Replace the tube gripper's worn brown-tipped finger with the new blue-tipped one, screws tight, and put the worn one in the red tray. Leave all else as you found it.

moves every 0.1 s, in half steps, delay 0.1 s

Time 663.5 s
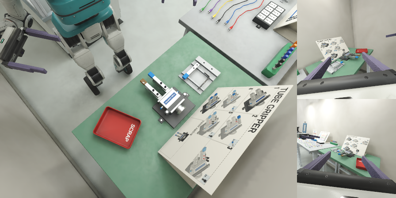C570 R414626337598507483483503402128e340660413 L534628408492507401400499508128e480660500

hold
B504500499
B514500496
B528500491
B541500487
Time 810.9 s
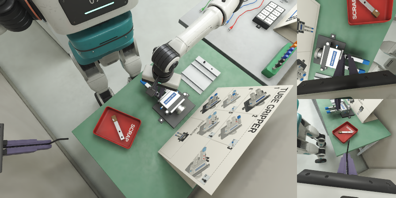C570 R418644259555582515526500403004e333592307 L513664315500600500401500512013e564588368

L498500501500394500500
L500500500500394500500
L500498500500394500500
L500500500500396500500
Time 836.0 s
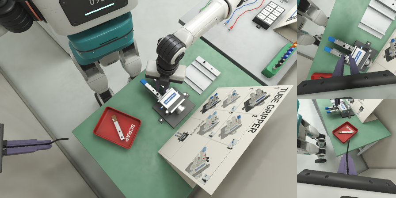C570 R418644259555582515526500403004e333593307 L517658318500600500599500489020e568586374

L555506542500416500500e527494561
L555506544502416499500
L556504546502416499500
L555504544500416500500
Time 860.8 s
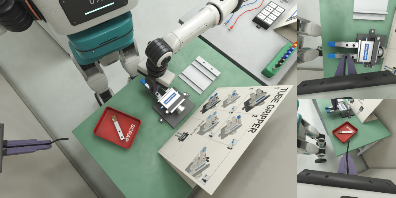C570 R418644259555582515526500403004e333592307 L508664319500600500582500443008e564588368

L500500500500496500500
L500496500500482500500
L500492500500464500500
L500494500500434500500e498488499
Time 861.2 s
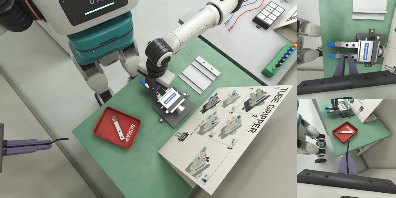C570 R418644259555582515526500403004e333592307 L508663319500600500586500449013e564588368

L500498500500406500500
L500500500500394500500
L500500500500392500500
L500500500500392500500
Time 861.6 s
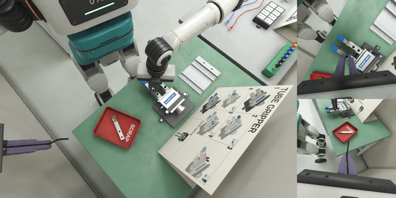C570 R418644259555582515526500403004e333592307 L508663319500600500600500507013e564586368

L500500500500392500500e498490499
L500500500500392500500
L500500500500392500500
L500500500500392500500
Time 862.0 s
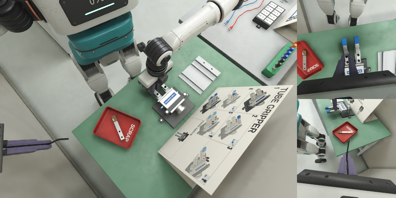C570 R418644259555582515526500403004e333592307 L508663319500600500563500578013e564585368

L500500500498392501500
L500500500498392501500
L500500500500392500500
L500500500500392500500e497494497
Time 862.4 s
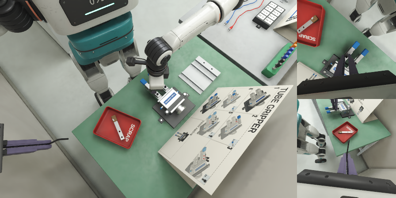C570 R418644259555582515526500403004e333592307 L508663319500600500486500599013e564585368

L500500500500392500500
L500500500498392501500
L498500501498392501500e501494502
L500500500500392500500
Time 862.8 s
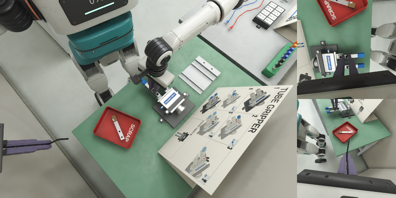C570 R418644259555582515526500403004e333592307 L508663319500600500418500557013e564584368

L500500500500392500500
L500500500500392500500e498492499
L500500500500392500500
L500500500500392500500
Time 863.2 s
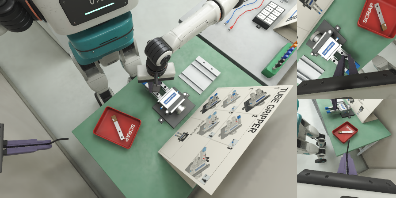C570 R418644259555582515526500403004e333592307 L508663319500600500402500478013e563583368

L500500500498392501500
L500500500498392501500
L500500500500396500500e498490499
L500504500500420500500
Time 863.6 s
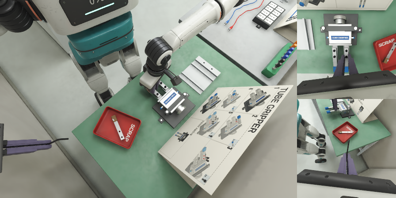C570 R418644259555582515526500403004e333592307 L508663319500600499450500413013e564582368

L500506500500450500500
L500506500500476500500
hold
hold
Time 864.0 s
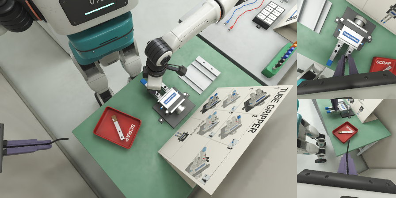C570 R418644259555582515526500403004e333592307 L508664319500600500491500400013e563582368

hold
L500500500500502500487
hold
hold
hold
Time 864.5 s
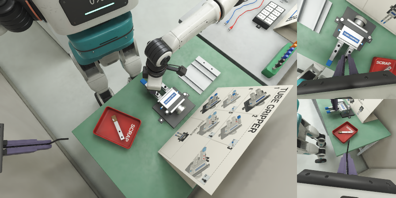C570 R418644259555582515526500403004e333592307 L508664319500600500490500401012e563582368

hold
hold
L500500500500524500500
L500500500500566500500
L500500500500594500500
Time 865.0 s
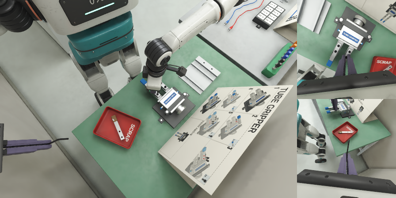C570 R418644259555582515526500403004e333592307 L508664319500600500483500402008e563582368

L500500500500604500500
L500500500500606500500e500502500
L500500500502606499500
L500500500502606499500
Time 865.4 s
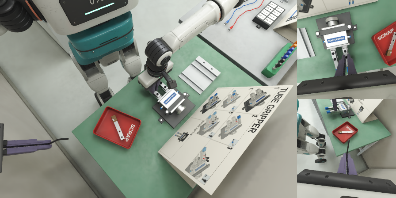C570 R418644259555582515526500403004e333592307 L508664319500600500420500440008e564583368

L500500500500606500500
L500500500500606500500e500500500
L500500500500606500500
L500500500500604500500
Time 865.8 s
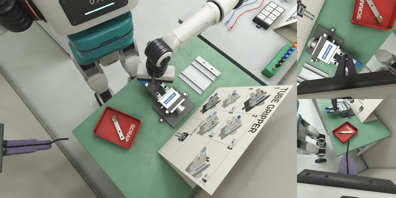C570 R418644259555582515526500403004e333592307 L508664319500600500401500517008e564584368

L500500500500604500500
L500500500500606500500
L500500500500606500500
L500500500500606500500e498496499
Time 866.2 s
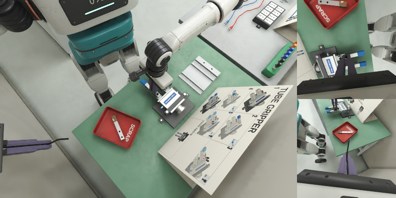C570 R418644259555582515526500403004e333592307 L508664319500600500444500583008e564585368

L500500500500606500500
L500500500500606500500
L500500500502606499500
L500500500502606499500
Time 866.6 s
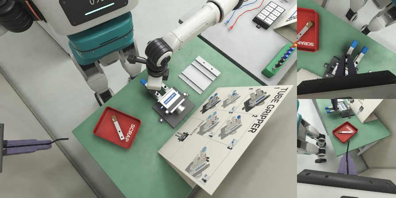C570 R418644259555582515526500403004e333592307 L508664319500600500521500598008e564585368

L500500500500606500500
L499500498500606500500e500496500
L499500498500604500500
L499500498500604500500
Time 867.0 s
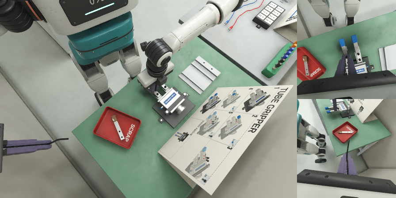C570 R418644259555582515526500403004e333592307 L508664319500600500585500553008e564586368

L500500500500606500500
L500500500500606500500
L499500498500606500500
L499500498500582500510
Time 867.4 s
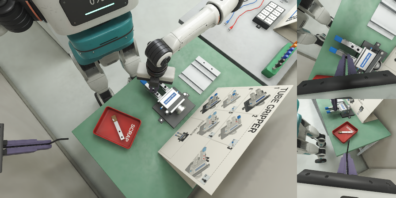C570 R418644259555582515526500403004e333592307 L508664319500600500597500476008e564587368

L499500498498538501505
L499500498498510501500
Le500494500
L500500500
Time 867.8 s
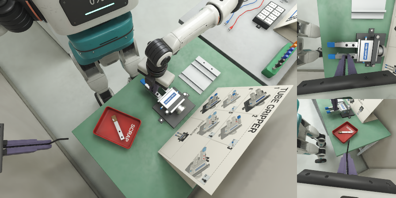C570 R418644259555582515526500403004e333592307 L508664319500600500581500441018e564588368

hold
L501498502500490500500
L501492502500474500500
L500490500500450500500
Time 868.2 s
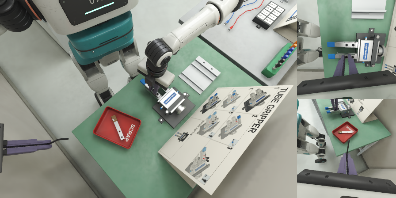C570 R418644259555582515526500403004e333592307 L508664319500600500583500444013e564587368

L500496500500422500500
L500500500500404500500e498490499
L500500500500398500500
L500500500500398500500
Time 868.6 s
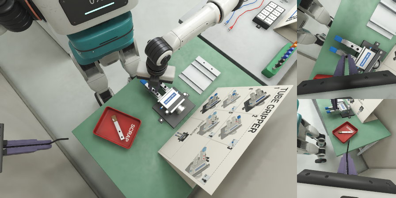C570 R418644259555582515526500403004e333592307 L508663319500600500600500494013e564586368

L500500500500398500500
L500500500501398502500
L500500500501398502500
L500500500500398500500
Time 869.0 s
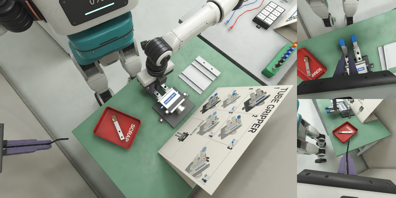C570 R418644259555582515526500403004e333592307 L508663319500600500575500566013e564585368

L500500500500398500500e498490499
L500500500500398500500
L500500500498398501500
L500500500500398500500
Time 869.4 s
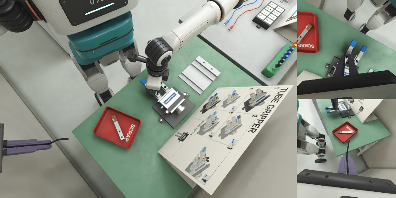C570 R418644259555582515526500403004e333592307 L508663319500600500507500600013e564584368

L500500500500398500500
L498500501500398500500
L500500500500398500500e498490499
L500500500500398500500
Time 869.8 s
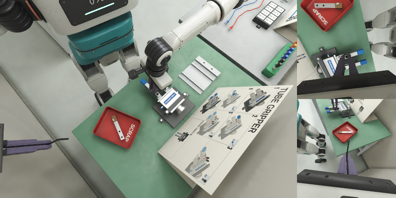C570 R418644259555582515526500403004e333592307 L508663319500600500435500576013e564584368

L500500500498398501500
L500500500498398501500
L500500500500398500500
L500502500500412500500
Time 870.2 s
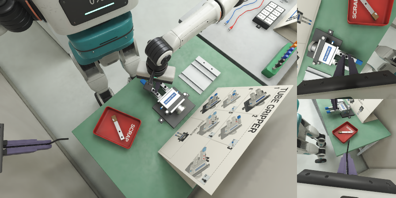C570 R418644259555582515526500403004e333592307 L508663319500600500400500508013e564582368

L500508500500438500500e498492499
L500508500500464500500e497498497
L500504500e500498500
L500500500500498500500
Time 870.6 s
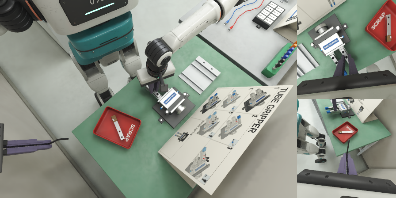C570 R418644259555582515526500403004e333592307 L508664319500600500409500459013e563582368

hold
L500500500
L500500500500500500487
hold
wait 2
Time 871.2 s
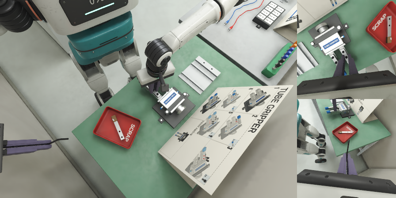C570 R418644259555582515526500403004e333592307 L508664319500600500409500458013e563581368

hold
hold
L500500500500524500500
L500500500500566500500
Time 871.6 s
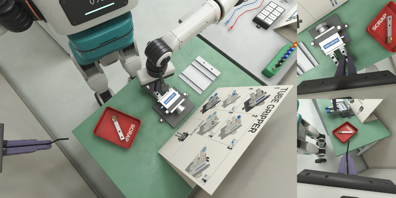C570 R418644259555582515526500403004e333592307 L508664319500600500408500461008e563581368

L500500500500596500500
L500500500500604500500
L500500500500604500500
L500500500500604500500
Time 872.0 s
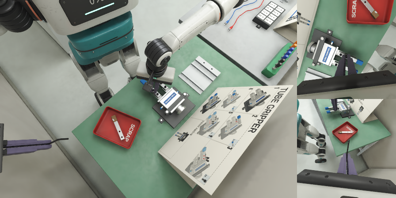C570 R418644259555582515526500403004e333592307 L508664319500600500405500530008e563583368

L500500500500606500500
L500500500500606500500e500500500
L500500500500604500500
L500500500502604499500
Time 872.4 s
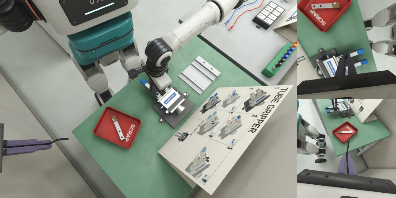C570 R418644259555582515526500403004e333592307 L508664319500600500455500589008e564584368

L500500500502606499500
L500500500500606500500
L500500500500604500500e500500500
L500500500500604500500
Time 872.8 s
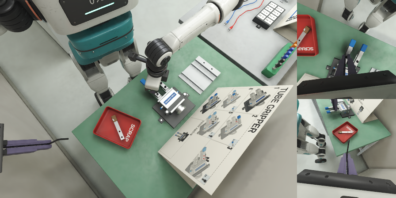C570 R418644259555582515526500403004e333592307 L508664319500600500533500595008e564585368

L500500500500606500500
L500500500500606500500
L500500500500604500500
L500500500500604500500e498494499
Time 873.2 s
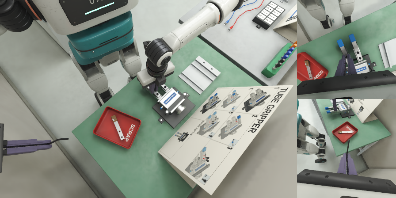C570 R418644259555582515526500403004e333592307 L508664319500600500591500542008e564586368

L499500498499604498500
L499500498499606498500
L499500498500582500510
L499500498500538500505
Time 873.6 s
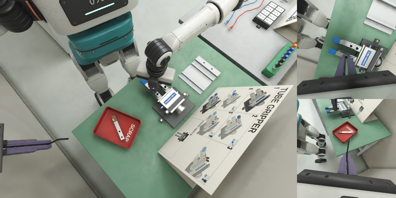C570 R418644259555582515526500403004e333592307 L508664319500600500594500467008e564586368

hold
L500500500
L502500499500500500500
hold
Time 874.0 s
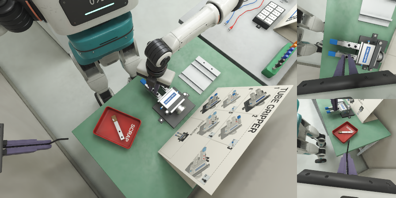C570 R418644259555582515526500403004e333592307 L508664319500600500591500458013e564586368

hold
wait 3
R531502507497478505500 L498472501
R565504514495458510500 L501446502498496501511
R580506515494450514500 L510452505495474504500
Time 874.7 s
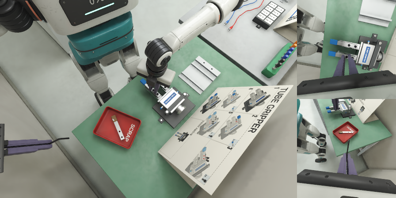C570 R421644260553583518532500405004e335593304 L508662319500600500591500458013e564585368

R581506517491450513500 L517474514492450507500
R583504519491452511500 L519482515490440509500
R586504520489452512500 L519484515489440512500e530492558
R588506521488450510500 L521486514490440514500
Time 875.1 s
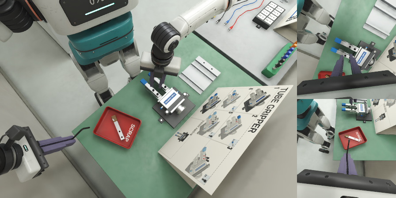C570 R439646264535589530565500424004e354597286 L511654322497600494599502488024e568582376

R589506525488450508500 L522488516492438515500
R592506526488452508500e612488462 L519490515493440517500
R593506530485452507500e613486472 L517490516493440519500e518506559
R594502534485452505500 L520490517496440520500
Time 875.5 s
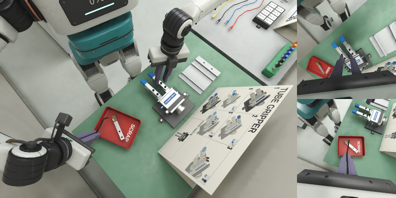C570 R458647269516593532589501454004e379596275 L515652325491598483593514533024e574583390

R595504536484452503500 L519492515496442520500
R595508538485452500500 L519498515496442522500
R596504542485452500500 L521496514496442522500
R596504546485450498500 L519498515497442524500
